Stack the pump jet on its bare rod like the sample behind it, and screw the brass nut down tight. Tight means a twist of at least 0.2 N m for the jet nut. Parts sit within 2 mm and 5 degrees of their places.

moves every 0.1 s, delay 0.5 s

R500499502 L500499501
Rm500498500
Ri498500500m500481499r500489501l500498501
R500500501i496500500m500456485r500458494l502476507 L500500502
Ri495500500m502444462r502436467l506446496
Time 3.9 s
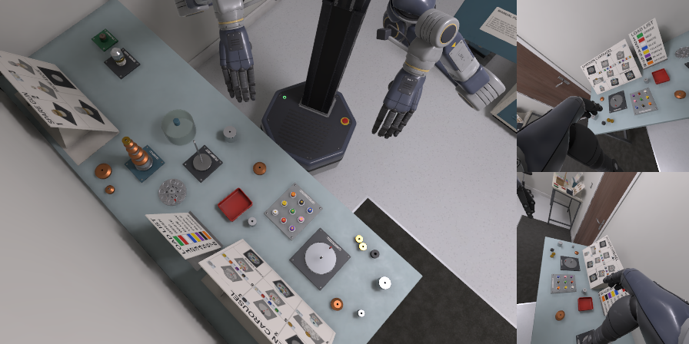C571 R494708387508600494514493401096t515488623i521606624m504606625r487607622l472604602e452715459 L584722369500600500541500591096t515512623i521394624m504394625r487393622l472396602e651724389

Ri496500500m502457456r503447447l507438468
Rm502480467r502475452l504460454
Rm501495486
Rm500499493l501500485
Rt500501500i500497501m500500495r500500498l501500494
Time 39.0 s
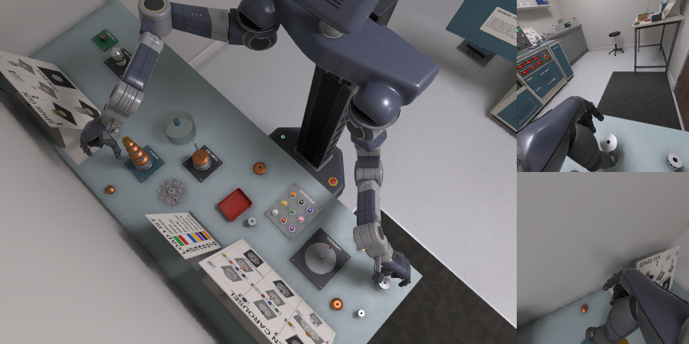C571 R388756354496594465401500511048t515504625i515589626m506543574r490541566l479539559e428720446 L603808267497592461400501510039t515490624i515417625m506456575r490460566l478461560e594802355

L500519502
L501519502500500499500i500505500e496503511
L501515502t500496500i500505500
L501508501t500497500i500505500
L500503501t500497500i500505500
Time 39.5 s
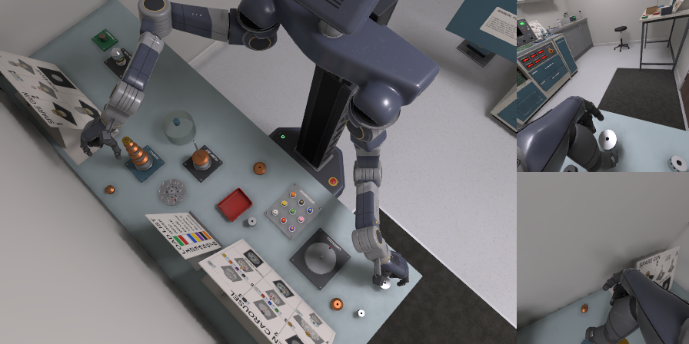C571 R388756354496594465401500511048t515504625i515589626m506543574r490541566l479539559e428720446 L603809267497592461400500508039t515491624i515416625m506456575r490460566l478461560e593803356

Lt500496500i500505500
L501501501t500496500i499505500
Lt500496500i499505500
L501501501t500496500i500505500
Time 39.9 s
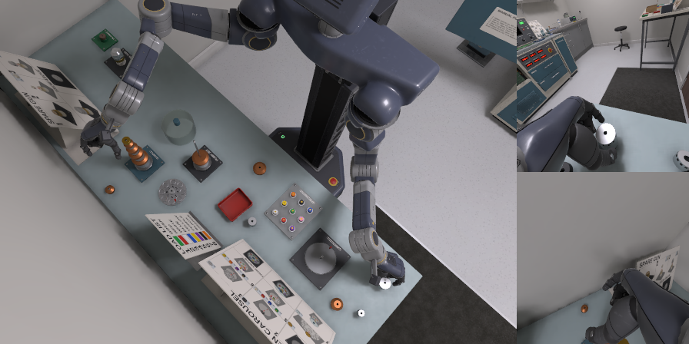C571 R388756354497594465401500511048t515504625i515589626m506543574r490541566l479539559e428720446 L603817267498592461400501508029t515484624i515423625m506456575r490460566l478461560e591804360

Lt500499500i500501500
Lt500491498i501509498m500500498r500500499l501500498
Lt501483496i502517495m500500497r500500497l501500497
Lt501477494i503523493m500500497
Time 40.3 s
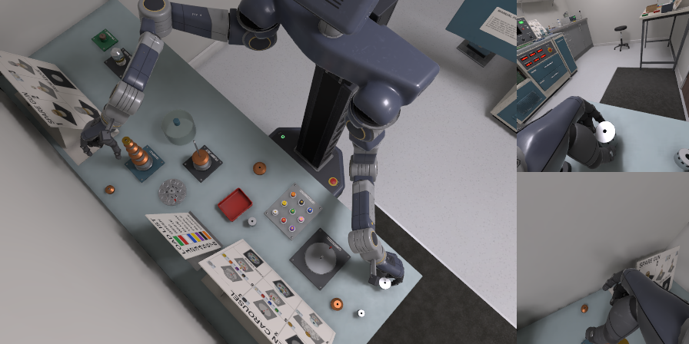C571 R388756354497594465401500511048t515504625i515589626m506543574r490541566l479539559e428720446 L603818267498592461400501508023t515480624i515429625m506456575r490460566l478461560e590804360

L500498500t502478494i503522493m500500497r500500497l501500497
L499488500t502477494i504523493m500500497r500500497
L495478499500501500500m500500497l501499497
L482476495500506500500m500500497r500500497
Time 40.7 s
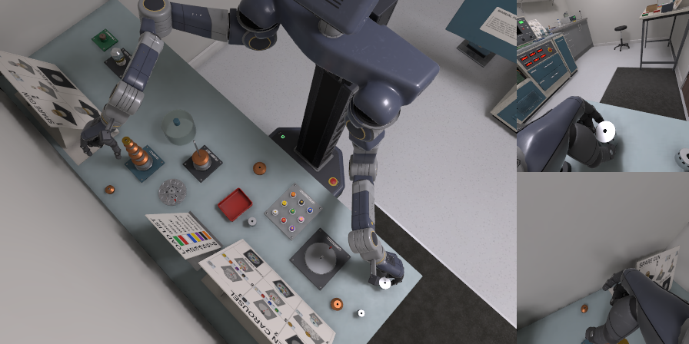C571 R388756354497594465401500511048t515504625i515589626m506543574r490541566l479539559e428720446 L603818267498592461400501508020t515478624i515431625m506456573r490460565l479461559e590804361

L468478490500512500500
L459482488500515501500m500500497r500499497l500500498
L455484487500516501500e506491476
L454485487500516500500t503477494m500500497r500499497l500500498e505490474
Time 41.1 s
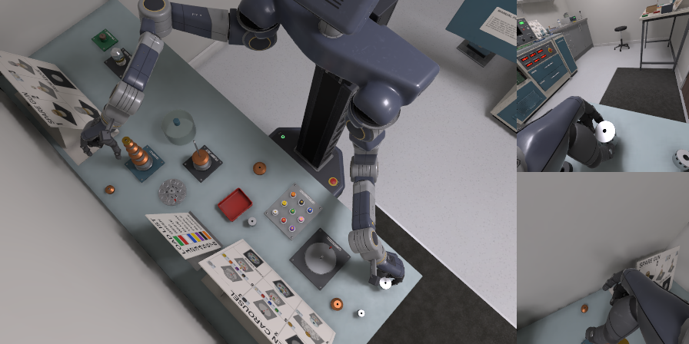C571 R388756354497594465401500511048t515504625i515589626m506543574r490541566l479539559e428720446 L602814267497592461400501508019t515478624i516431625m506456569r490460561l479461555e592803358

L454485488500516500500e501490474
L453485492500517500500e498491475
L453484497500517501500t504477494i501522493m500499498r499499499l500499499e496491477
L453484502499517501500e494492480
